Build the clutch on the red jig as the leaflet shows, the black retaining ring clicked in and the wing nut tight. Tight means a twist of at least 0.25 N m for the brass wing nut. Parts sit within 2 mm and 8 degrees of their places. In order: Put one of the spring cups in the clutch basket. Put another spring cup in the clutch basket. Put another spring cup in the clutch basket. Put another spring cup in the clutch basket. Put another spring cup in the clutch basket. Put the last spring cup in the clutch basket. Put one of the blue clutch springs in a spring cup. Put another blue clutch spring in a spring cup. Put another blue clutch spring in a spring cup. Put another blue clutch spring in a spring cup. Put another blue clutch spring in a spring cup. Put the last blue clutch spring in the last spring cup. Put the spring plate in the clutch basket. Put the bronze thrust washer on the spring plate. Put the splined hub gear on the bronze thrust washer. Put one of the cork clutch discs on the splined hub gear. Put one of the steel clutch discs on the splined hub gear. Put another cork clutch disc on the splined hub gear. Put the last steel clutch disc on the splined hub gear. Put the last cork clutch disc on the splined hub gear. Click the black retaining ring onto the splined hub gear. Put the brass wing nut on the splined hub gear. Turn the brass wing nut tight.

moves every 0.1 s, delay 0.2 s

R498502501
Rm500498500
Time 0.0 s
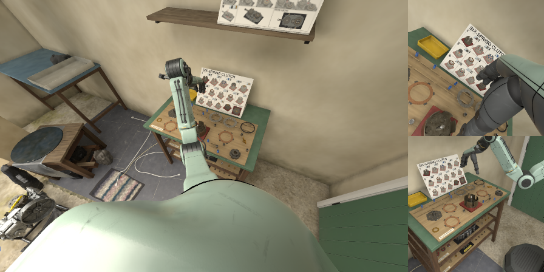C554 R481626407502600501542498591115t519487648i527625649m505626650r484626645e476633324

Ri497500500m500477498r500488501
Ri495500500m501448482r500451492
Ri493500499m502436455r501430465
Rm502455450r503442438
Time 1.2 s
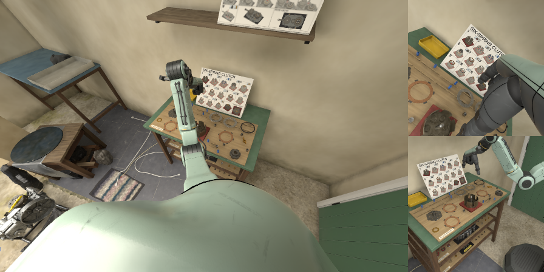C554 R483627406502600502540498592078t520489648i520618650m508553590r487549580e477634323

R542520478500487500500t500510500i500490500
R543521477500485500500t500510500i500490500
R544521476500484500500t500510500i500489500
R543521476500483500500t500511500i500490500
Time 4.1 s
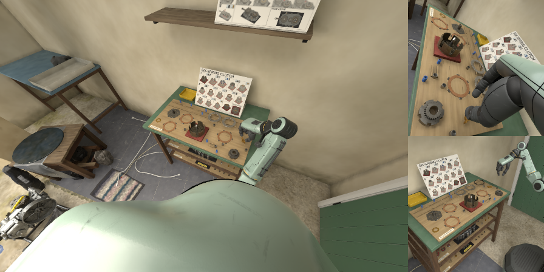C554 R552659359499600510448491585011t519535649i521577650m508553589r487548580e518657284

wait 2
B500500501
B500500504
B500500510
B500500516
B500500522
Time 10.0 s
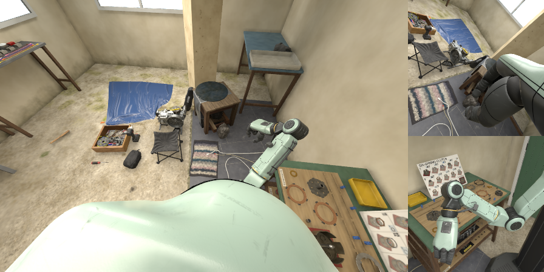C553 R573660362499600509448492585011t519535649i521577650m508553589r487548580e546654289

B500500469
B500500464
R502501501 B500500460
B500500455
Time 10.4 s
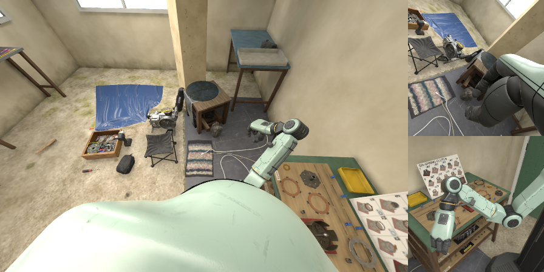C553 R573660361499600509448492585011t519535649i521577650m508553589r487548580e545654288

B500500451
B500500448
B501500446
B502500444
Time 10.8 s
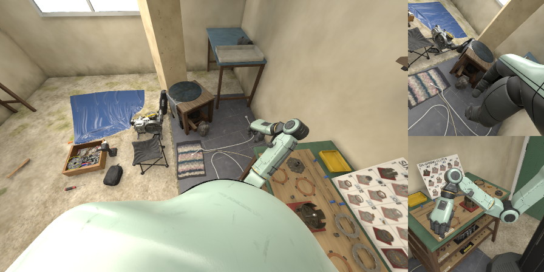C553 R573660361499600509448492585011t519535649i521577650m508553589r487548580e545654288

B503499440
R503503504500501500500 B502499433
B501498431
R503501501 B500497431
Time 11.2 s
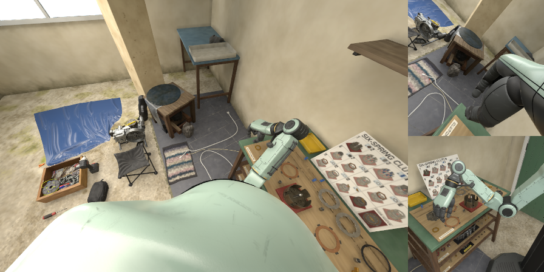C553 R573660361499600509448492585011t519535649i521577650m508553589r487548580e545654288

B498497432
B498497433
B498497432
B498497434
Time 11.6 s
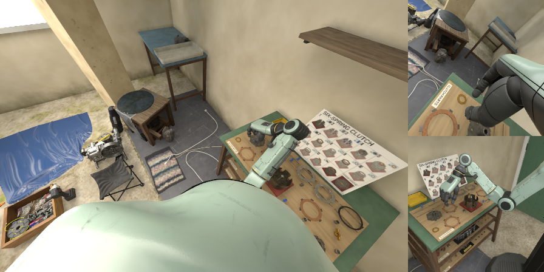C553 R573660361499600509448492585011t519535649i521577650m508553589r487548580e544654289

B498497434
B499497435
B499497438
B499497442
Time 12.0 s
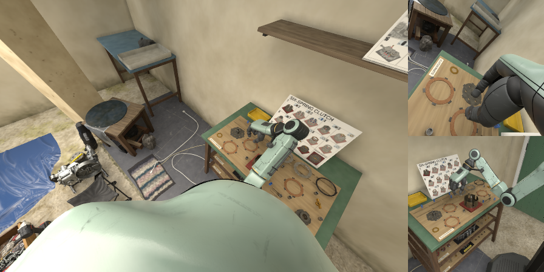C553 R573660361499600509448492585011t519535649i521577650m508553589r487548580e544654289

R501502503 B499497444
B499497448
B498497452
B498498456
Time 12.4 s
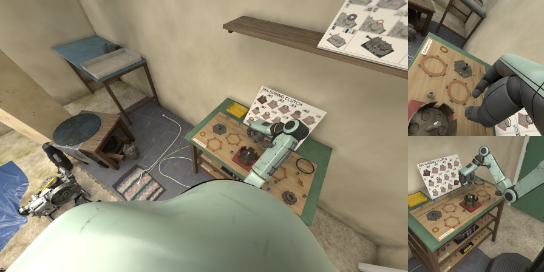C553 R573660361499600509448492585011t519535649i521577650m508553589r487548580e544654288

B499498459
R501501503 B499498464
B498498470
B499498475
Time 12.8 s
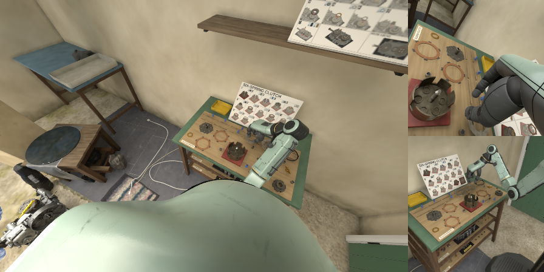C553 R573660361499600509448492585011t519535649i521577650m508553589r487548580e545654288

B499498480
B499498487
R499502503 B499498492
R496501503500499500500
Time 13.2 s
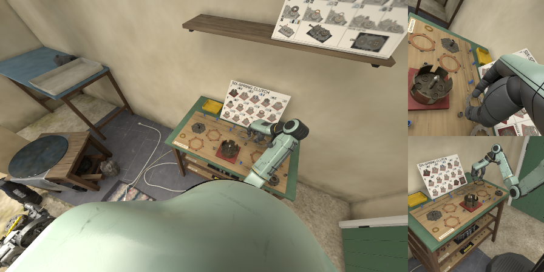C553 R572660361499600509448491585011t519535649i521577650m508553589r487548580e544654288

hold
hold
hold
hold
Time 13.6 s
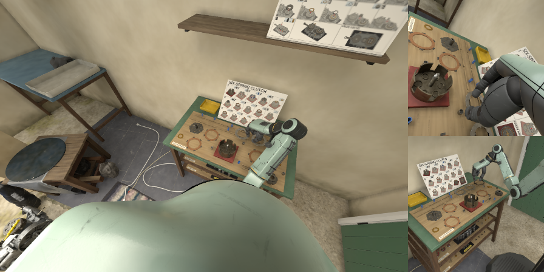C553 R570660361499600509447491585011t519535649i521577650m508553589r487548580e541655287

hold
R495499498499507500500 B500500500
R489496493499514500500
R488495492499517500500
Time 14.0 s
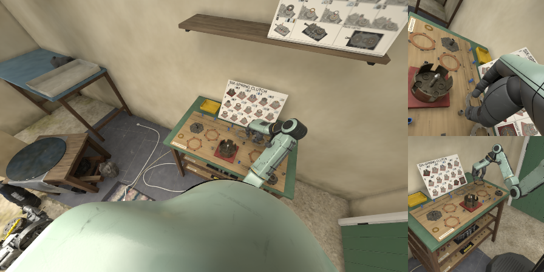C553 R569660361499600509449492586011t519535649i521577650m508553589r487548580e541655287

R490496493499517500500
R491499494498517500500
R492500495498517501500
R492500495499517501500
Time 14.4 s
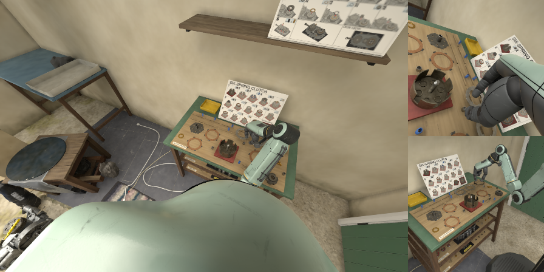C553 R565657357502600507472493596011t519535649i521577650m508553589r487548580e535659282

R491500494499517500500
R491501494498517500500
R492502494498516501500
R492503494499516501500
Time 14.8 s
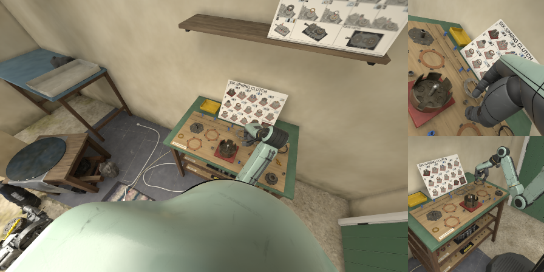C553 R561657353503600505499495600011t519535649i521577650m508553589r487548580e528662277

R492504495499517501500
R491505494499517501500
R491506494499517501500
R491507494498517501500
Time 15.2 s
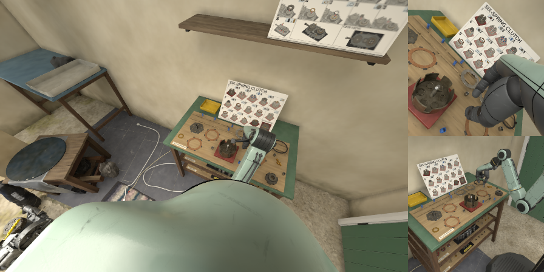C553 R557657349502600503522497598011t519535649i521577650m508553589r487548580e522664273

R491507493498516501500
R491509493499516501500
R491510493499515500500
R494507497499509500500
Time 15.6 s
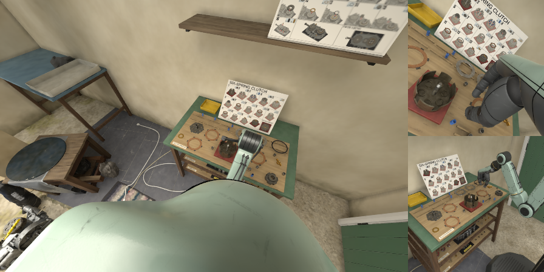C553 R553659345501600501546499589011t519535649i521577650m508553589r487548580e516666269

hold
hold
R500502502500500500500
R500502502
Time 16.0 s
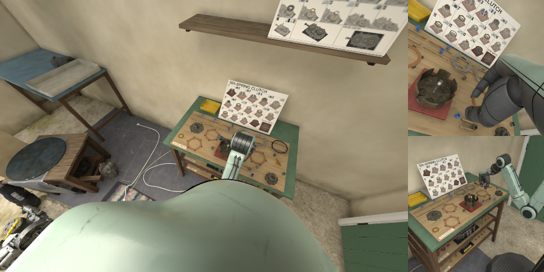C553 R551661343500600500559500581011t519535649i521577650m508553589r487548580e514666265

R499502503t500499500i500501500
R493504507499497499500
R486506513498495497500
R480510518497492495500
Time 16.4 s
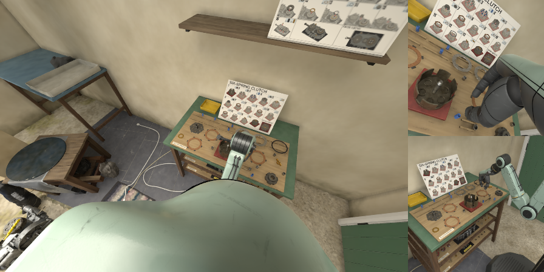C553 R550662343501600500559500581011t519535649i521577650m508553589r487548580e513666265

R475514521496490493500
R471518523497488492500
R469522524497486491500
R469525524497485490500
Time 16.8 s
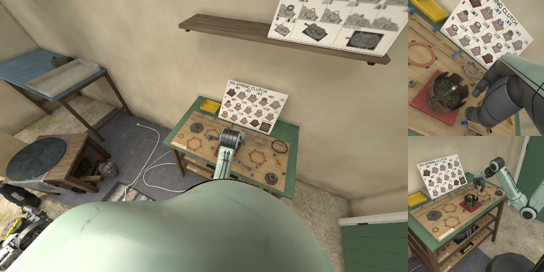C553 R541666351510599495547499588012t519534649i521578650m508553589r487548580e512666267

R469527524498485491500
R469530524499486491500
R470532523499487491500
R475534519500490493500
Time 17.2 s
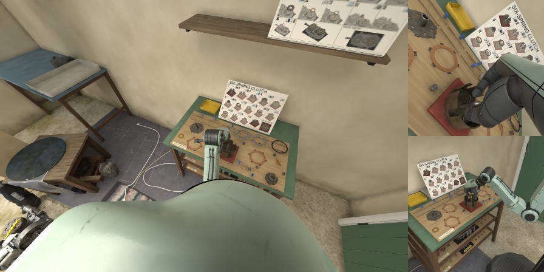C553 R528676361526596495526498596012t519534649i521578650m508553589r487548580e509666266

R481534515501492495500
R487529511501494497500
R491523508500496498500
R495514505
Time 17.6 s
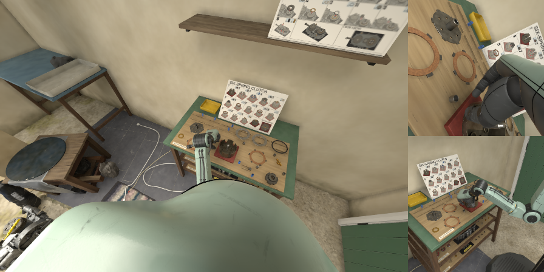C553 R518689368537593498512497599012t519534649i521578650m508553589r487548580e507667264

hold
hold
hold
hold
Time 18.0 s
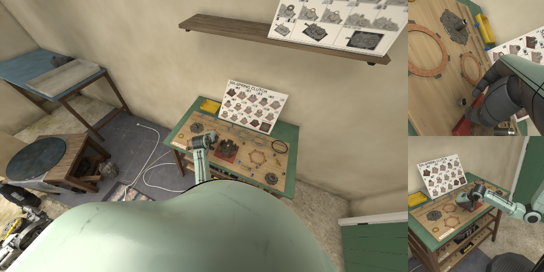C553 R517693369538593499510497600012t519534649i521578650m508553589r487548580e507667263

hold
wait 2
R499508502
R499514502
R499516503
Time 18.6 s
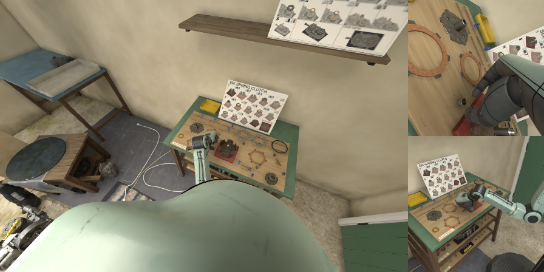C553 R517693369538593499509497600012t519534649i521578650m508553589r487548580e507667263

R499514503
R499512502
R499509502501500500500
R499506502
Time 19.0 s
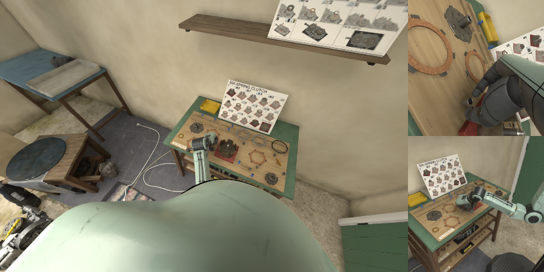C553 R517698369538593499510497600012t519534649i521578650m508553589r487548580e507667262

hold
hold
Rt500503500i500498500
R499503502t500506500i500495500
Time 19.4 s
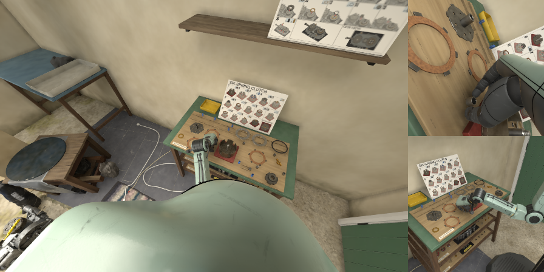C553 R517700369538593500510496599012t519534649i521578650m508553589r487548580e507667261

hold
Rt500505500i501494500
Rt500505500i501494500
Rt500501499i500498499
Rt501505498i501495498m500500498r500500498
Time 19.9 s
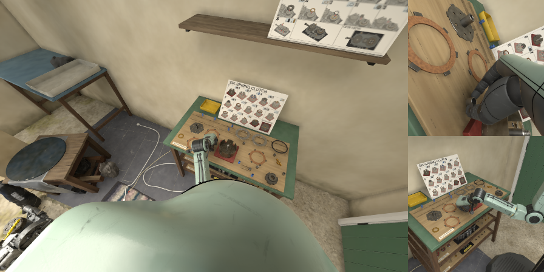C553 R516700369538593500510496599005t520539649i521574650m508553589r487548580e507667261

Rt501506498i501495498m500500496r500500496
Rt501507498
Rm500500496r500500496
Rm500500496r500500497
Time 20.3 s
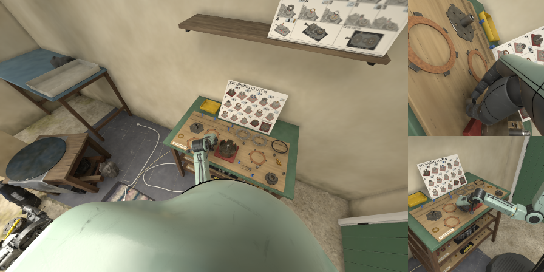C553 R516700369538593500510496599003t520540649i522572650m508553587r487549578e507667261

Rt500505499m500500496r500500497
R499502502i500494499m500500496r500501497
R500498502
R501494502
